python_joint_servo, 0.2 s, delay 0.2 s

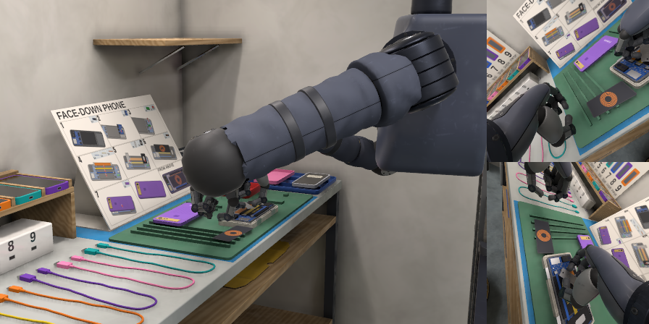R joints 12 38 -25 126 40 -77 5, 433 -158 886, 0 -1 -100, 79 62 -1, 7, tips 18 31 107, 18 60 108, 6 45 64, -10 43 57, -22 41 52. L joints 65 35 -90 125 27 -82 81, 447 47 913, 4 -1 -100, -98 22 -4, 4, tips 17 -33 106, 18 -61 108, 7 -43 74, -10 -40 66, -22 -39 59. Torso joints 730. Base. Camera 54 1215 1291, 27 -94 -20, -96 -27 0
right.servo_j([0.203, 0.668, -0.443, 2.200, 0.695, -1.338, 0.091])
right.gripper.move(0.007)
right.move_thumb(0.018, 0.031, 0.107)
right.move_index(0.018, 0.060, 0.108)
right.move_middle(0.006, 0.045, 0.064)
right.move_ring(-0.010, 0.043, 0.057)
right.move_little(-0.022, 0.041, 0.052)
left.servo_j([1.138, 0.608, -1.575, 2.188, 0.464, -1.436, 1.410])
left.gripper.move(0.004)
left.move_thumb(0.017, -0.033, 0.106)
left.move_index(0.018, -0.061, 0.108)
left.move_middle(0.007, -0.043, 0.074)
left.move_ring(-0.010, -0.040, 0.066)
left.move_little(-0.022, -0.039, 0.059)
torso.move(0.730)
base.move(0.000, 0.000, 0.000)

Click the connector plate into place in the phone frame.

right.servo_j([0.292, 0.712, -0.491, 2.113, 0.953, -1.293, -0.215])
right.gripper.move(0.003)
right.move_thumb(0.017, 0.033, 0.105)
right.move_index(0.018, 0.056, 0.106)
right.move_ring(-0.010, 0.042, 0.057)
right.move_little(-0.021, 0.041, 0.052)
left.move_index(0.018, -0.060, 0.108)
left.move_little(-0.021, -0.039, 0.059)
